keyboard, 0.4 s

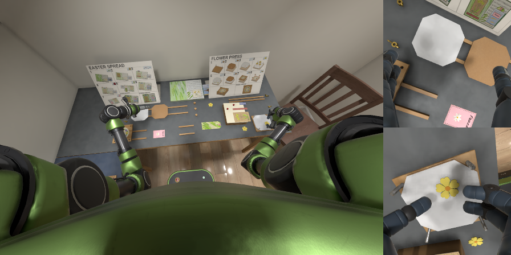R 543 814 408, 0 100 1, -13 1 -99, 39, tips 0 -29 129, 12 27 131, -12 27 130. L -353 719 437, -13 88 46, 91 -8 41, 126, tips 0 75 145, 12 -74 147, -12 -74 147. Base. Camera 851, 0 91 41, 100 0 0

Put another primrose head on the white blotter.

R> a71 r23 w24 i10 q9 l6
